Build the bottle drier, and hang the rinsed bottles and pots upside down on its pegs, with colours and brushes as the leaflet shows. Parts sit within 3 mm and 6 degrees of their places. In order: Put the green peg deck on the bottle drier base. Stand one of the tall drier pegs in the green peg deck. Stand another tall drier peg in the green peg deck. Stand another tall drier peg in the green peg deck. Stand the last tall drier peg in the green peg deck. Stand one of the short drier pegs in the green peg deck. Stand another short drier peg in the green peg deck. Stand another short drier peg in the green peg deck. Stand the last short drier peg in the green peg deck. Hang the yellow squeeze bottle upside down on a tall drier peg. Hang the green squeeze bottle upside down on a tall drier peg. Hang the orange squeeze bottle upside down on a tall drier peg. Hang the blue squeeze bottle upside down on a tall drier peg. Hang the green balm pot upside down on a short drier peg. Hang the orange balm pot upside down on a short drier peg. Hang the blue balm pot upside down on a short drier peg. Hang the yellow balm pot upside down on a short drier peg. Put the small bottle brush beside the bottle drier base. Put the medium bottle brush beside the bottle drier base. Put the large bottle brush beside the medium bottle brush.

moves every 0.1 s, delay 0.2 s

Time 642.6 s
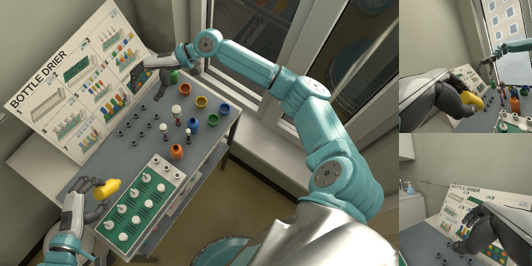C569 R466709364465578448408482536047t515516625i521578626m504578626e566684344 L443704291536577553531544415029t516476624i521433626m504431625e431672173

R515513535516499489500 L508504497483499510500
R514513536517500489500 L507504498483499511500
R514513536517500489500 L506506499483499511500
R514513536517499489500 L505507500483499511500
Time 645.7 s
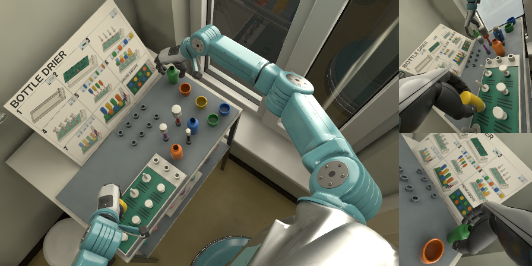C569 R480741397500600500404500528039t515520625i521574626m504574626e556681346 L447729288498600500526500403030t516477625i521432626m504431625e433673195

Rt500505500i500494500m500494500 Lt500502500i500497500m500497500
Rt500500499i500499500m500494500 Lt500505500i500493500m500495500
Rt500505498i499497499m500499499 Lt500509500i500489500m500491500
Rt501510498i499495499m500499499 Lt500507500
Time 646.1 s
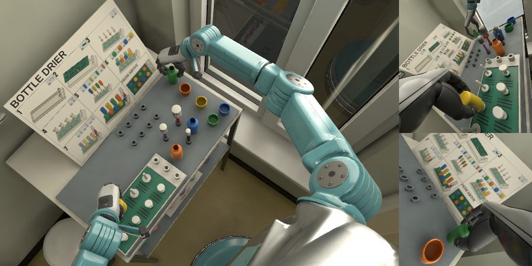C569 R480741397500600500404500528031t515524625i522570626m504569626e556681346 L447730288498600500526500403035t515479625i521429626m504428626e433673195

Rt500508499i500497499m500500499 Li500495500
hold
Ri500496499m500498499
R500499500 L500498500
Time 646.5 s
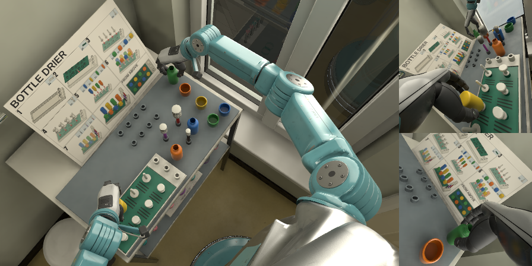C569 R480741397500600500404500528030t515525625i521570626m504569626e556681346 L447730288498600500526500403052t515486625i521419626m504420626e433673195

R500491500499500500500 L500491500502499498500
R500482499497500501500 L499484499504499496500
R498475493493501505500 L498482499507498492500
R495474486488501508500i500495499 L498484499510497489500
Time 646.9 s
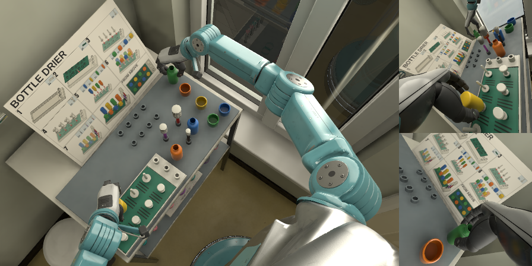C569 R480739397500600499404500528030t515525625i521570626m504569625e556680347 L447727288500600501526501404052t515486625i521419626m504420626e432672193

R491478476485501510500e510498502 L496487499512496487500
R487482469484500511500t501508498 L494489499512496486500
R485484465484500511500 L492489500512496486500
R485486465483501510500 L490490500513496486500
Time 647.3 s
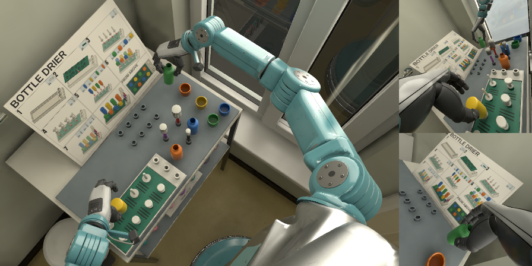C569 R477730391490598485405495529030t515524625i521570625m504569625e560679347 L447721288513598514531509405052t515486625i521419626m504420626e432673187

R485486465483501510500m500497499 L489490501513497486500
R485486465484501511500 L490490501513497486500
R485486465484501511500 L490490501512496486500
R486486465484501511500 L491491501512496486500e500501489
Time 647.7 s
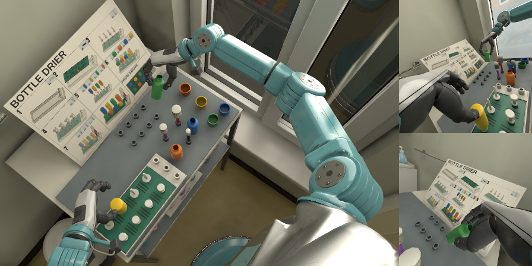C569 R469722374474588461407487533030t515525624i522570625m504569625e564684345 L443716289533588534539520410052t515486625i521419626m504420626e432675177

R486486465484501511500 L490491501513496486500
R485487464484500510500 L490491502513496486500
R485487464484500510500 L490491502512496486500
R485487464484501511500 L491491502512496486500
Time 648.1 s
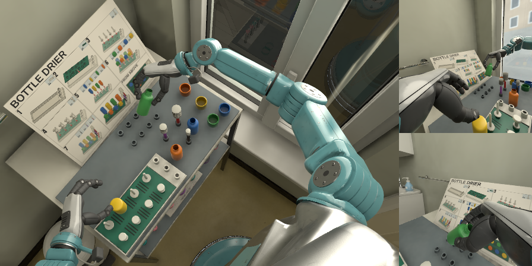C569 R464717360462574445409481538030t515525624i522570625m504569625e565689342 L440712290546574549548526416052t515486625i521419626m504420626e432676174

R485487464484501511500 L491491502513496486500
R485487464484501511500e497517483 L492492502513496486500
R485487464484501511500 L491492502513496486500
R485488464484501510500 L491491502513496486500
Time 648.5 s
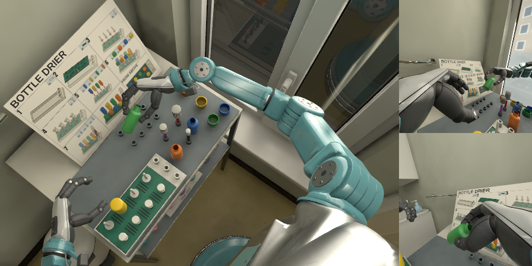C569 R456709342450550429413476544030t515525624i522570625m504569625e565697334 L436706292557550565560530425052t515486625i521419626m504420626e439687172

R484488463484500510500 L492492502513496486500
R484487463484500511500 L492492502513496486500
R484488464485501511500 L492492502512496486500
R486489466486501510500 L493492503512496487500
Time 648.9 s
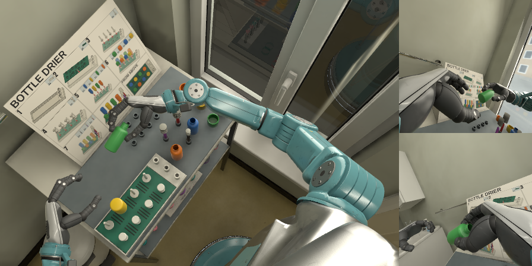C569 R450704329444528422417475550030t515525624i522570625m504569625e562703327 L433702293560529574568530433052t515486625i521419626m504420626e447697175

R489491474489500507500 L497493506510497489500
R493495484492500504500 L501496508507498492500
R497497492496500502500 L502498507
R499499497
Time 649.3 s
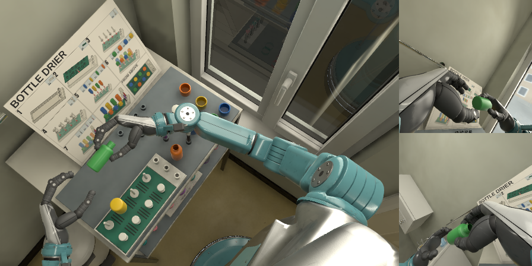C569 R444698315441504419421474556030t515525624i522570625m504569625e557711315 L430698294559504580577527442052t515486625i521419626m504420626e456705180

hold
hold
hold
L505498504500499500500t500494500i500505500m500505500
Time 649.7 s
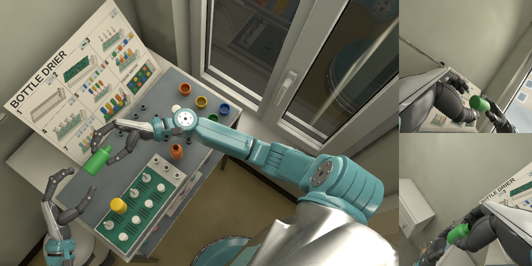C569 R443697313441500419422475557030t515525624i522570625m504569625e556712313 L431698296559500581578526443052t515486625i521419626m504420626e458706183

L509497509500498500500e499499501
L512498514t500494500i500506500m500505500e499499505
L511499516t500495500i500507500m500506500e501500510
L510500514t500496500i500507500m500505500e503501510
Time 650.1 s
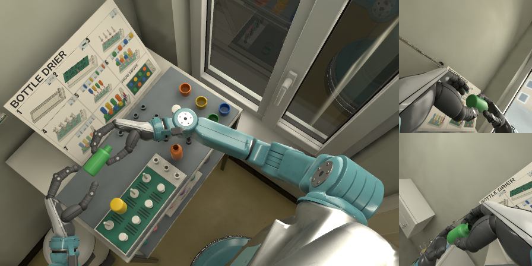C569 R443697313441500419422475557030t515525624i522570625m504569625e556712313 L434697299557500582579526444042t515481625i521424626m504425626e458705184

L507500510t500496500i500507500m500506500e502501507
L504500505t500496500i500507500m500506500e501501503
Lt500495500i500507500m500501500e501500501
Lt500497499i500503499m500501499
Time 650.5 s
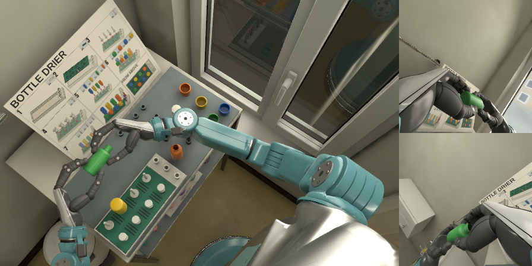C569 R443697313441500419422475557030t515525624i522570625m504569625e556712313 L437697304557500582579526444032t516477625i521431626m504430626e459706187

Lt500493498i499504498m500502499
Lt500494498
Lt500496499i499503499m500502499
hold
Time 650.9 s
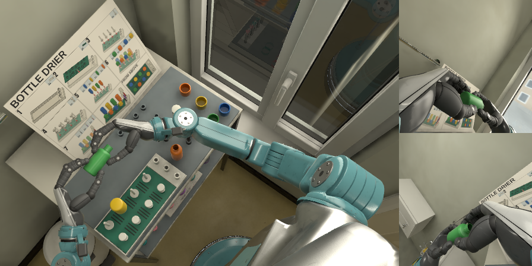C569 R443697313441500419422475557030t515525624i522570625m504569625e556712313 L437697304557500582579526444030t515476624i521433625m504430625e459706187

hold
Rt500504500i500497500m500499500
R500500500499500499500t500499500i500499500m500499500
Ri500501500m500501500
Rt500499500i500502500m500502500
Rt500499500i500503500m500503500
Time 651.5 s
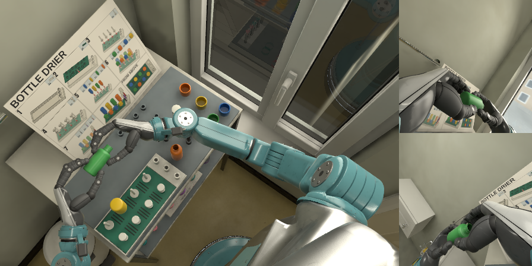C569 R443697313441500419421475557031t515524625i522570626m504569625e557711313 L437697304557500582579526444030t515477624i521433625m504431625e459706187

R500500501t500497500i500503500m500503500 L499500499
R504500506501500501500t500493500i500506500m500507500 L495500494
R509499512502500501500 L492500488499500501500
R510493513505500498500 L493501487497501504500
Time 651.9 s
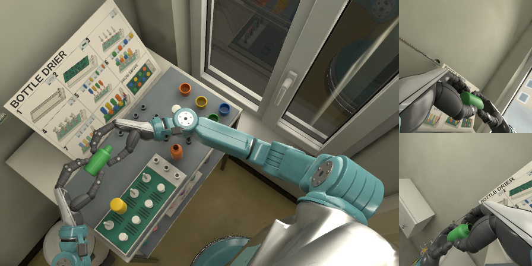C569 R443697313441500419421476557037t515521625i522573626m504572625e557711313 L437697303557500582579526444030t515477624i521433625m504431625e459706186

R509487511508500495500e515485529 L498501490495503507500
R510489508512500492500e518480536 L503501495492505511500
R512497506515499490500 L508501499490506514500
R515505505516499489500i499500500 L510502501489506515500
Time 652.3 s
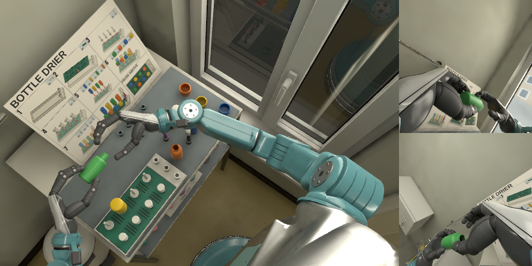C569 R447695318442507419421474555047t515516625i522578626m504578625e561708319 L434697299559507581577528442030t515477624i521433625m504431625e455704182

R518510505516499489500 L511502501489506514500
R519512506516499490500 L511502501489506514500
R519512506516499490500 L511502501489506515500
R518513505516499489500 L510502501489506515500
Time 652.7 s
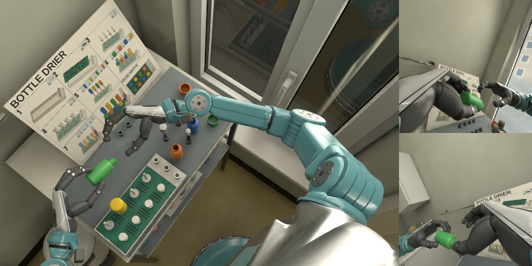C569 R453697320445534423416475549047t515515625i521578626m504578625e569699332 L439699299561531573565533431030t515477624i521433625m504431625e444694179

R518513505516499489500 L511502501489506515500
R518513505516499489500 L511502502489506514500
R518513505516499489500 L511502502489506514500e480448514
R518513505516499489500 L511503501489506515500e485452516
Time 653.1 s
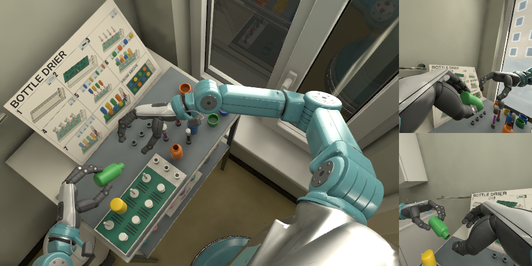C569 R462704323455561435412478541047t515515625i521578626m504578625e578688340 L444701299557557559550533420030t515477624i521433625m504431625e431674180

R519513504516499489500 L512503501489506515500e492468515
R519514504516499489500 L513504501488506514500
R518514504516499489500 L512503502488506515500
R517514504516499489500 L512502502489506515500
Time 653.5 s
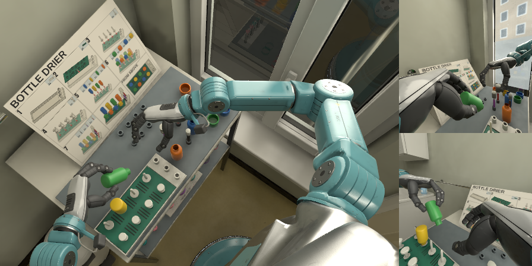C569 R471711326467581452408483536047t515515625i521578626m504578625e582682343 L448703299547576544536529411030t515477624i521433625m504431625e427660186

R517513505517499489500 L512503502489506515500
R518514504516499489500 L512504502489506514500
R517515504516499489500 L511504502489506514500
R514517502516499489500 L509505502489506515500
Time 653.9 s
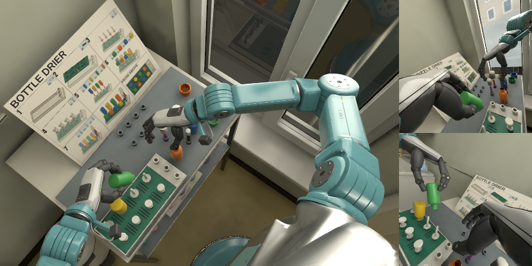C569 R478716328479593470406489532047t515515625i521578626m504578625e583680344 L452705299534589529524522405030t515477624i521433625m504431625e427655192

R510519501516499490500 L507507502489506515500
R505521500512499491500 L505510502490505515500
R501521499508499494500 L503511502490505514500e507487523
R499513499505499497500 L502513501492504510500e506491518
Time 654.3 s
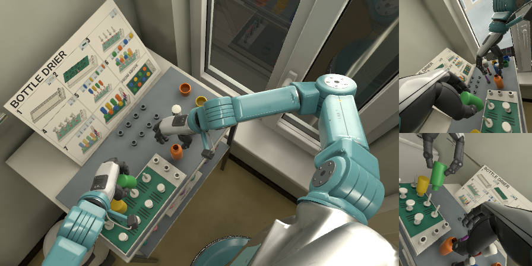C569 R485725330496600494404498529047t515515625i521578626m504578625e580683343 L455708299514599510511509401030t515477624i521433625m504431625e429649203

R500505499 L501515501495503506500
L500510500498501503500
L500504500
hold
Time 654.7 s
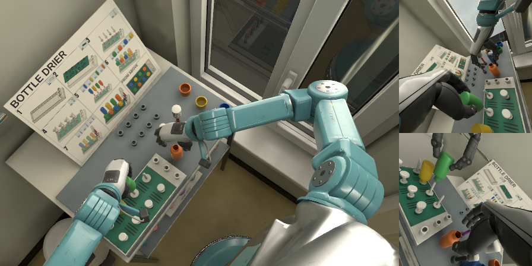C569 R485730330500600500404500528047t515515625i521578626m504578625e579685342 L456714299501600500505500400030t515477624i521433625m504431625e431647209

hold
hold
R500507501 L501506500499500502500
R500514501 L502514500498500503500
R500520500 L502521500499500503500
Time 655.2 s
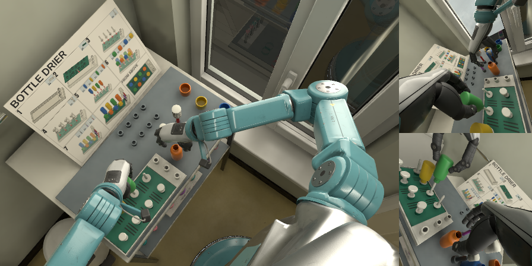C569 R485730330500600500404500528047t515515625i521578626m504578625e579685342 L455714299500600500505500400030t515477624i521433625m504431625e432648209

R499522500 L501525500
R499521500 L500526500
R500517500 L500523500
R500509500 L500516500
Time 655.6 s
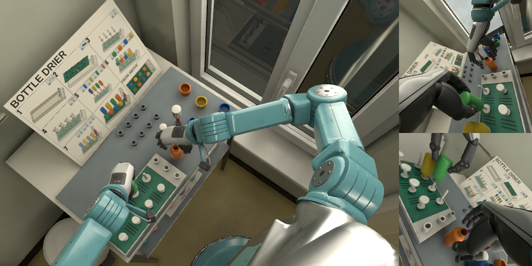C569 R485738330500600500404500528047t515515625i521578626m504578625e579688340 L456724299497600499505499400030t515477624i521433625m504431625e433654211

L500510500
hold
hold
hold
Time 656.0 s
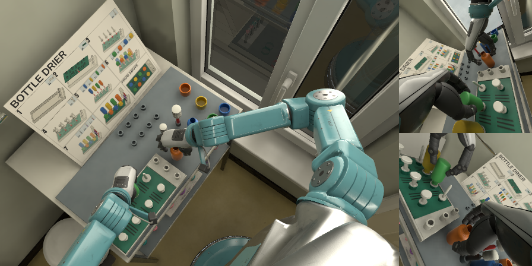C569 R485741330500600500404500528047t515515625i521578626m504578625e579689339 L456730299497600499505499400030t515477624i521433625m504431625e434657211

Rt500506500i500494500m500495500 Lt500498500i500502500m500501500
Lt500499500i500501500m500501500
Ri500494500m500495500 Lt500501500i500499500m500499500
Rt500505500i500494500m500495500 Lt500502500i500498500m500498500
Rt500505500i500494500m500495500 Lt500502500i500497500m500497500
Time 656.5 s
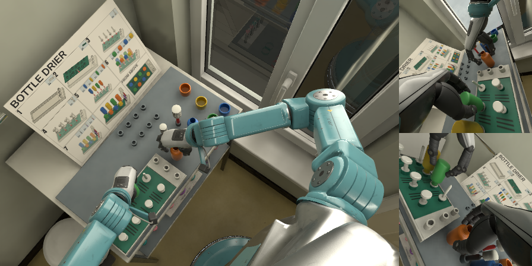C569 R485741330500600500404500528040t515519625i521573626m504574625e579689339 L456730299497600499505499400031t515477624i521433626m504431625e434657211

Ri500494500m500495500 Lt500503500i500497500m500497500
Rt500500499i500499500m500495500 Lt500508500i500489500m500492500
Rm500495500 Lt500507500m500492500
Rt501505499i500495499m500500499
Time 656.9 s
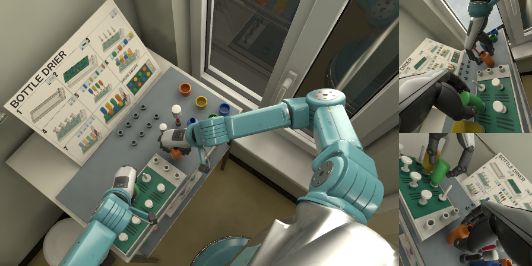C569 R485741330500600500404500528031t515522625i521569626m504568625e579689339 L456730299497600499505499400036t515480624i521430626m504428625e434657211

Rt501510499i500493498m500500499
Rt500508499i500495499
Ri500495499
R500496500m500498500 L500495500500500499500
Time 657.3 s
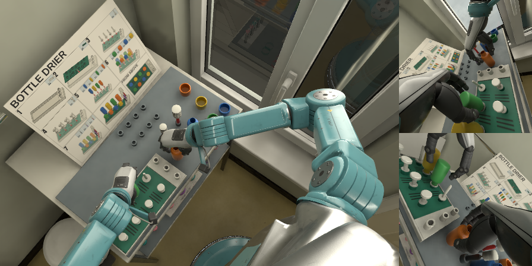C569 R485741330500600500404500528030t515522624i521567626m504567625e579689339 L456730299497600499505499400051t515486624i521420626m504420625e434657211

R500487500t501507499i500494499 L500487499502499497500e496490495
R498478499497501501500 L499481499505498494500e494492490
R494473498493502503500 L497482498508496489500
R489474497489502505500 L494485498510495485500
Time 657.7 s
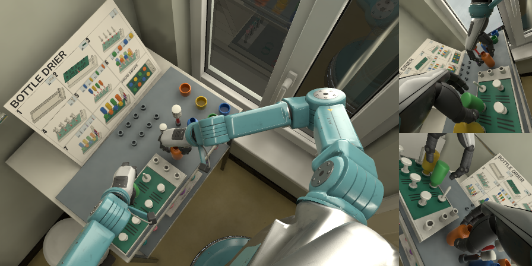C569 R485738330500600500404500528030t515523624i521567626m504567626e579687340 L456726299500600501506501400052t515486624i521420626m504420625e432654209

R486479496486503507500 L491487497511494484500
R484484496483503508500 L489488496511494485500
R484486495482503508500t501508499 L487489496511494485500
R483486495482503509500i499494498 L487491496511495484500
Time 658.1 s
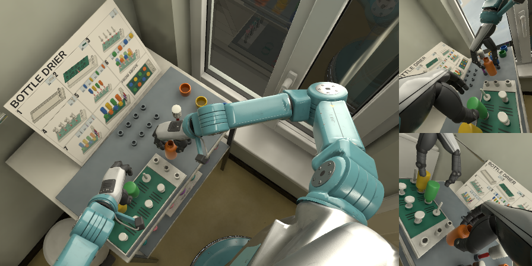C569 R480729329493599486405497531030t515523624i522567626m504567626e579686342 L454720299517598514514511402052t515486624i521420626m504420625e430657201

R483486495483504509500 L486491496511495484500
R484487495483504509500 L486491496511494485500e497501482
R484487495483503509500 L486491496512494485500e499506482
R484487495483503508500 L487490496512494485500e503521480
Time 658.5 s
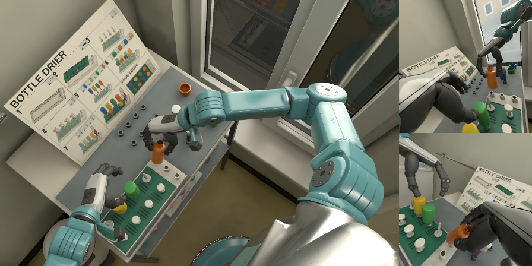C569 R472722325478589460407494537030t515523625i521567626m504567626e577687341 L449715298538586533527523407052t515486624i521420626m504420625e428660190

R483487495482504508500 L486491496511494485500
R483487494482504509500 L487492496511494484500
R484488494483503509500i500493499 L487492496512494484500
R484487494483503509500 L487492496512495485500
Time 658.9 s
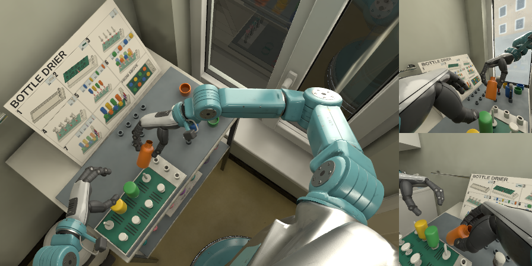C569 R465716323467575442410494543029t515523625i521567626m504567626e575690340 L445711297550572548539530413052t515486624i521420626m504420625e429668183

R483488494483503509500 L487491496511495485500
R483488494483504508500 L488491497511494485500
R483488493483504508500 L489492497512494485500
R483488493483504509500 L489492497512494484500
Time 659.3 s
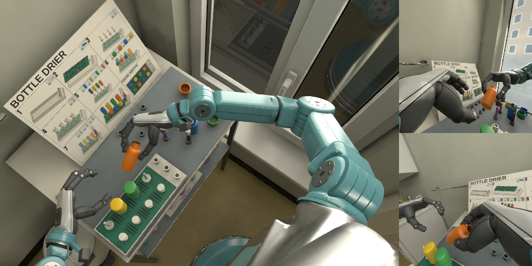C569 R457709319455550426413494549029t515523625i521567626m504567626e571696335 L439706296560548564555533423052t515486624i521420626m504420625e440688177

R483488493482503509500 L488492497511494484500
R483488493482503508500 L488492497511494485500
R483488492483504508500 L488493497512494485500
R485490493485504508500 L492493500510495486500
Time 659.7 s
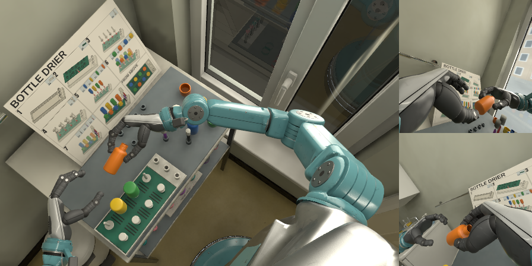C569 R450704316447528420416496554029t515523625i521567626m504567626e567701330 L434702295562526574567532433052t515486624i521420626m504420625e447697177

R488492495487503507500 L497495504508496490500
R492494497491501504500 L500496506505498494500
L501499504502499497500
R499499499
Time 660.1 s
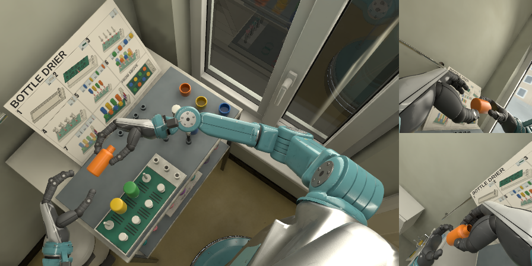C569 R444698314442504419419500558029t515523625i521567626m504567626e561707321 L431698295560503580577527442052t515486624i521420626m504420625e455704180

hold
hold
hold
L505499505500499500500t500494500i500505500m500505500
L510498509499498500500e500500501
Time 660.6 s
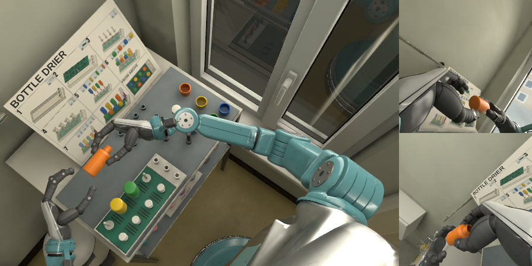C569 R443698313441500419419501559029t515523625i521567626m504567626e560708320 L431698296559500581578526443052t515486624i521420626m504420625e456705182

L513499514499498500500i500505500m500505500e501500505
L511500515t500496500i500506500m500505500e502500510
L509500514t500496500i500506500m500505500e503501510
L506500509i500506500m500505500e502501507
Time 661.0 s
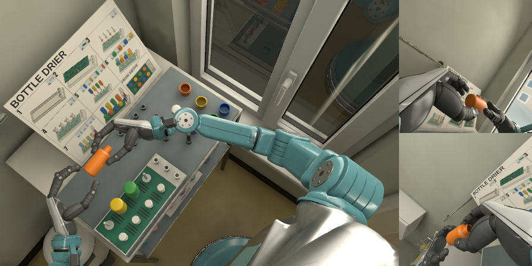C569 R443698313442500419419501558029t515523625i521567626m504567626e560708320 L435697300557501582579525445041t515481624i521425626m504425625e457705184

L504500505t500496500i500506500m500505500e501501503
Lt500496500i500506500m500505500e500500501
Lt500501500i500501500m500505500
Lt500497500i500504499m501500500
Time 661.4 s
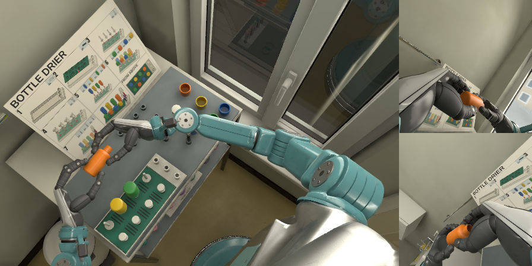C569 R443698313442500419419501558029t515523625i521567626m504567626e560708320 L437697304557501582579525445032t515478624i521431626m504430625e457705186

Lt500493498i500505498m500500499
hold
Lt501492498i500506498m500503499
Li500507499
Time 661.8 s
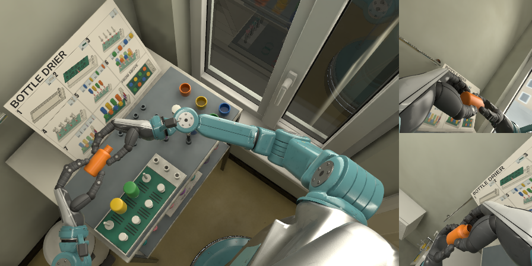C569 R443698313442500419419501558029t515522625i521567626m504567626e560708320 L437697304557501582579525445030t515477624i521433626m504431625e457705186

hold
Lt500493499
hold
Rt501504499i500497499
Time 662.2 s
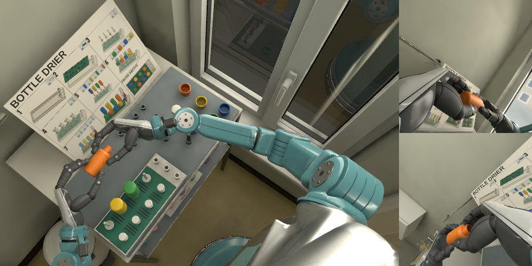C569 R443698313442500419419501558029t515522625i521567626m504567626e560708320 L437697304557501582579525445029t515476624i522433626m504432625e457705186

Rt501500500i500500501m500499500
R500500500499501499500t500499500i500501500m500501500
Rt500499500i500502500m500502500
Rt500498500i500503499m500503500
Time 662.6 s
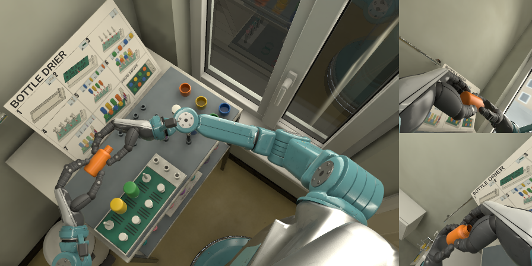C569 R443698313442500419419501558031t514521625i521567626m504566625e560708320 L437697304557501582579525445029t515477624i522433626m504432625e457705186

Rt500498500i500503500m500504500
Rt501493500i500510500m500509500
Ri500509500m500509500 Le508505504
Rt501497500m500506500 Le513508506
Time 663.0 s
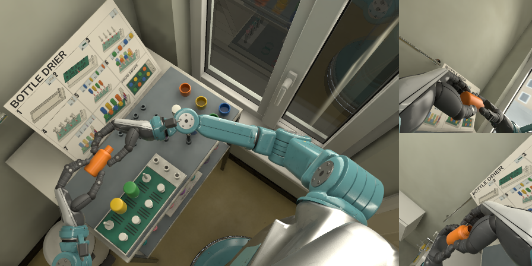C569 R443698313441500419419502559037t514519625i522570626m504570626e560708321 L437697304557501582579525445029t515477624i522434626m504432625e457705186

Rt500501500 Le515508508
Lt502492499i499505499e515508508
R501500502i500499500 L498500497e513507506
R506500508501500501500 L494501491
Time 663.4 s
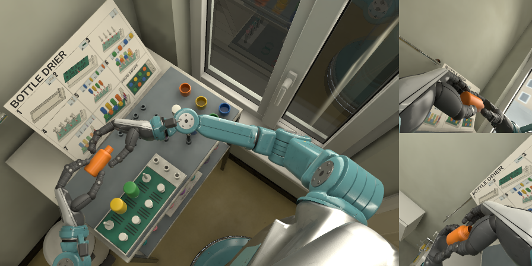C569 R443698313441500419419502559049t515514625i522578626m504578626e560708321 L437697304557501582579525445029t515477624i522434626m504432625e462708188

R509497512503499501500 L492500488499500502500
R509491512506497500500 L496501490495500504500
R509487511510495499500 L502501496491501507500
R511492511514493499500 L509501501487501510500
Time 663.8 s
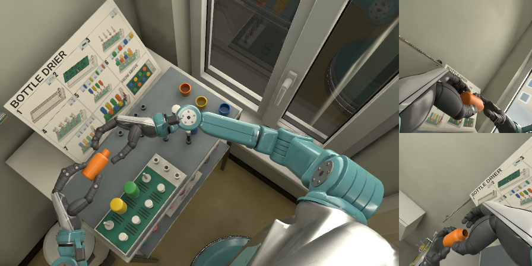C569 R445697317442502419419499558047t515515625i522578626m504578626e562706323 L435697300557503582579526444029t516477624i521433626m504432625e463709186

R513498512515492499500 L513501505486501511500
R514503511514493498500 L512501505487500510500
R514506510512493498500 L511501504489501508500e468469494
R515507510512493499500 L512501504489501508500e489488501
